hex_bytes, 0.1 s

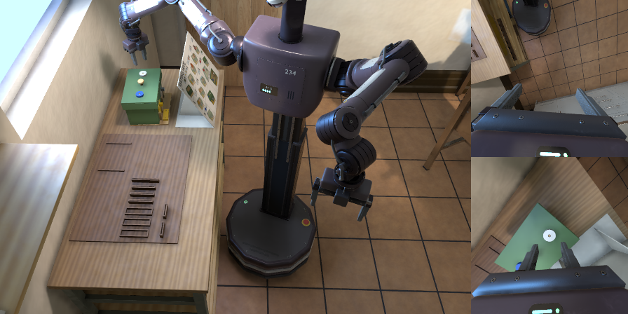R -458 1152 1538, 0 100 0, 68 0 73, 45. L 254 863 536, 0 100 0, 93 0 -38, 110. Base. Camera 2266, 0 77 63, 100 1 0

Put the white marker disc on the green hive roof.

8027FE7C7800800800983800800800800800800000800800800
